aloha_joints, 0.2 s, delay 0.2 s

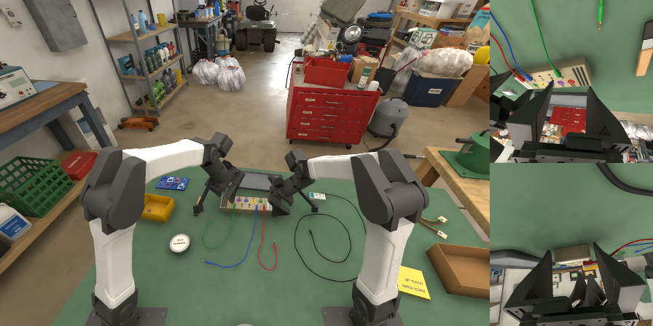R joints 18 20 110 31 53 -61, 412 -113 14, 6 65 -75, -100 9 -1, 75. L joints 30 23 91 44 80 -5, 413 68 63, 23 -34 -91, 61 78 -13, 60. Camera -76 0 654, 75 0 -66, 0 -100 0
[0.519, 0.400, 1.585, 0.772, 1.391, -0.086, 0.81, 0.306, 0.349, 1.924, 0.538, 0.921, -1.063, 0.99]

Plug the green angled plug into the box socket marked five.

[0.432, 0.393, 1.613, 0.758, 1.122, -0.536, 1.00, 0.298, 0.329, 1.909, 0.604, 0.923, -1.072, 0.99]
